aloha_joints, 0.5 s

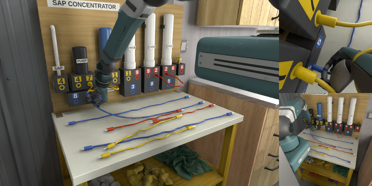R joints -20 80 63 14 131, 718 259 65, 48 66 -58, -3 -65 -76, 0, tips 18 35 105, 19 52 107, 7 43 72. Torso joints 877. Camera -135 478 404, 82 -48 -32, -51 -86 1
[-0.353, 1.388, 1.099, 0.251, 2.292, 0.00, 0.018, 0.035, 0.105, 0.019, 0.052, 0.107, 0.007, 0.043, 0.072, 0.877]

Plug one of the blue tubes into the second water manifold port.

[-0.352, 1.393, 1.085, 0.252, 2.292, 0.00, 0.019, 0.044, 0.101, 0.021, 0.042, 0.101, 0.007, 0.043, 0.066, 0.877]
